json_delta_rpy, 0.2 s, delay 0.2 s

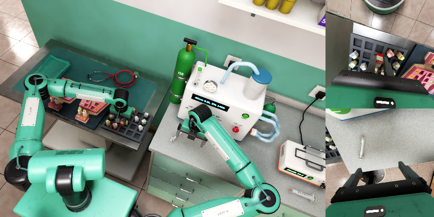R 512 -265 257, 0 0 -100, 0 -100 0, 110. L 553 111 107, -1 0 -100, -11 99 0, 22. Camera -79 -243 1248, 57 13 -81, 36 -93 11

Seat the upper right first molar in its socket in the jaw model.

{"right": {"position": {"x": -0.2, "y": 0.2, "z": 0.3}}, "left": {"position": {"x": 9.2, "y": 45.8, "z": 0.0}, "rotation": {"roll": 0.3, "pitch": 0.2, "yaw": 18.5}, "grip": 0.15}}
